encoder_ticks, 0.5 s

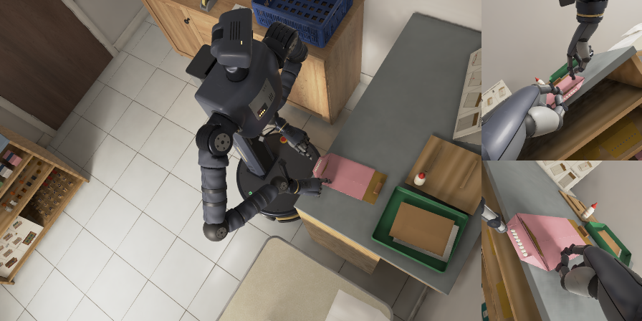R joints 30 53 -86 120 -8 -40 63, 360 -104 801, 13 11 -99, 78 61 17, 0, tips 33 78 94, 28 110 121, 5 40 64, -10 37 58, -22 38 55. L joints -11 29 -82 110 -80 -73 95, 232 20 797, 54 -9 -83, -82 14 -55, 0, tips 33 -78 95, 29 -109 121, 5 -40 64, -10 -38 59, -22 -38 55. Torso joints 771. Base. Camera 717 -478 2454, -40 18 -90, 81 53 -25
2390,2655,1064,3416,1953,1594,2769,0,33,78,94,28,110,121,5,40,64,-10,37,58,-22,38,55,1926,2378,1110,3295,1142,1223,3131,0,33,-78,95,29,-109,121,5,-40,64,-10,-38,59,-22,-38,55,771,0,0,2048

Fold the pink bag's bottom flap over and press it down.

2378,2651,1068,3400,1937,1606,2776,0,33,78,94,28,109,121,5,40,65,-10,37,58,-21,38,55,1924,2369,1107,3276,1120,1216,3151,0,33,-78,95,29,-109,121,5,-40,64,-10,-38,58,-22,-38,55,771,0,0,2048
